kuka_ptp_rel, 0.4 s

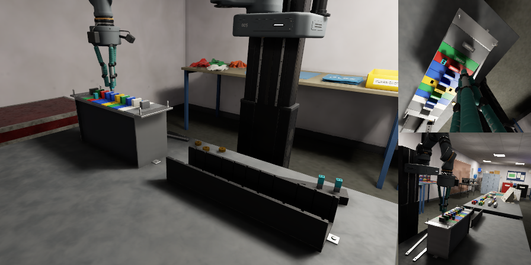R joints 48 -12 62 81 -11 43 -33, 517 -373 231, -1 0 -100, -24 -97 0, 15. Torso joints 970. Base. Camera 1069 476 408, -74 -57 -36, -62 79 2

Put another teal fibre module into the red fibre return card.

PTP_REL {A1 -0.05, A2 0.07, A3 0.72, A4 -0.32, A5 0.12, A6 -0.48, A7 0.13}
GRIP(10.9)
